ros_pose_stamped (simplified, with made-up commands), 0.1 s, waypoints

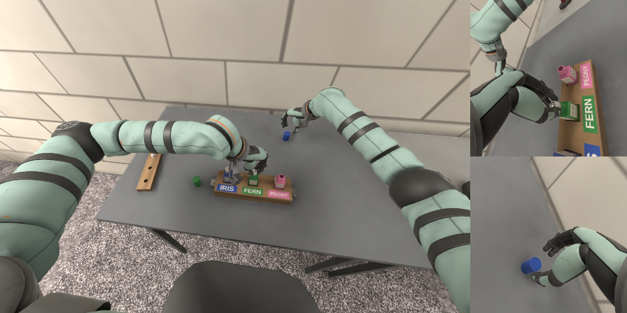R 660 -124 60, 0 0 -100, 81 59 1, 39, tips 12 13 104, 20 65 105, 6 65 105. L 417 -1 102, 1 0 -100, -60 80 0, 8, tips 13 -28 104, 20 -49 105, 5 -49 105. Base. Head 8 45. Camera 131 11 525, 61 10 -78, 14 -99 -2
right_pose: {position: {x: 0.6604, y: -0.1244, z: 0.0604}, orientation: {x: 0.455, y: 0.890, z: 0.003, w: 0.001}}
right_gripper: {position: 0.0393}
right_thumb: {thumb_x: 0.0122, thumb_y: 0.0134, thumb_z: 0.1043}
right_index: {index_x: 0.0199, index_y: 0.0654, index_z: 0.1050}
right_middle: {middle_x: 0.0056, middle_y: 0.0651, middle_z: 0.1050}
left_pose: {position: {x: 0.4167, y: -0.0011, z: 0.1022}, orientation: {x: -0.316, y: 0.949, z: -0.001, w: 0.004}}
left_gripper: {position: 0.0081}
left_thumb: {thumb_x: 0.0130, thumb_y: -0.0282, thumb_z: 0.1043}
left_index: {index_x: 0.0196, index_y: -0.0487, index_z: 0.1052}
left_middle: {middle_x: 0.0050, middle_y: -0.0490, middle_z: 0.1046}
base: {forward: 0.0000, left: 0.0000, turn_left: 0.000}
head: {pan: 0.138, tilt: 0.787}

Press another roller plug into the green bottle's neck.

right_pose: {position: {x: 0.6614, y: -0.1247, z: 0.0598}, orientation: {x: 0.456, y: 0.890, z: 0.002, w: 0.000}}
right_thumb: {thumb_x: 0.0123, thumb_y: 0.0131, thumb_z: 0.1043}
right_index: {index_x: 0.0199, index_y: 0.0656, index_z: 0.1050}
right_middle: {middle_x: 0.0055, middle_y: 0.0647, middle_z: 0.1049}
left_pose: {position: {x: 0.4177, y: -0.0009, z: 0.0920}, orientation: {x: -0.323, y: 0.946, z: 0.000, w: 0.003}}
left_gripper: {position: 0.0000}
left_thumb: {thumb_x: 0.0149, thumb_y: -0.0432, thumb_z: 0.0994}
left_index: {index_x: 0.0189, index_y: -0.0419, index_z: 0.1029}
left_middle: {middle_x: 0.0047, middle_y: -0.0422, middle_z: 0.1017}
base: {forward: -0.0001, left: 0.0002, turn_left: 0.000}
head: {pan: 0.138, tilt: 0.783}
